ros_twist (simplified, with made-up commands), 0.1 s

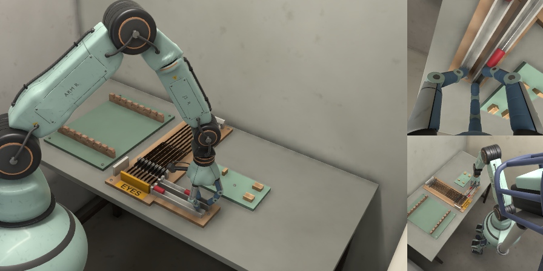R 261 -375 36, 0 0 -100, 96 -29 0, 31, tips 0 -23 146, 20 12 147, -20 12 146. Base. Camera -729 -626 989, 79 20 -58, 28 -96 5

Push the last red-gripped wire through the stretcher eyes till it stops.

twist: {linear: {x: 0.023, y: 0.085, z: 0.002}, angular: {x: 0.00, y: 0.00, z: 0.00}}
gripper: {position: 0.031}
thumb: {thumb_x: 0.000, thumb_y: 0.000, thumb_z: 0.000}
index: {index_x: 0.000, index_y: 0.000, index_z: 0.000}
middle: {middle_x: 0.000, middle_y: 0.000, middle_z: 0.000}
cmd_vel: {linear: {x: 0.000, y: 0.000}, angular: {z: 0.00}}
